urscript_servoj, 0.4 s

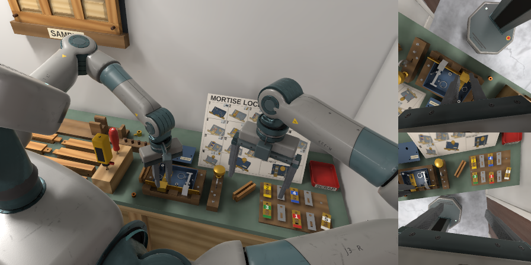R joints 111 57 -89 128 -70 97 -107, 446 -273 269, 0 0 -100, 0 -100 0, 128. L joints 102 19 -111 123 -90 70 -22, 449 34 81, 0 0 -100, -83 56 0, 29. Torso joints 688. Base. Camera -41 -332 805, 69 34 -64, 47 -88 5
servoj([1.9316, 0.9941, -1.5543, 2.2411, -1.2176, 1.6940, -1.8704]) # right
rq_move(0) # right
servoj([1.7722, 0.3363, -1.9290, 2.1514, -1.5723, 1.2235, -0.3851]) # left
rq_move(196) # left
set_torso([0.688])
set_base([0.000, 0.000, 0.0000])

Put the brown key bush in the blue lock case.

servoj([1.9299, 0.9946, -1.5554, 2.2422, -1.2201, 1.6928, -1.8704]) # right
servoj([1.7841, 0.4135, -1.9557, 2.2629, -1.6122, 1.2179, 0.0000]) # left
set_torso([0.689])
set_base([0.000, 0.000, 0.0005])
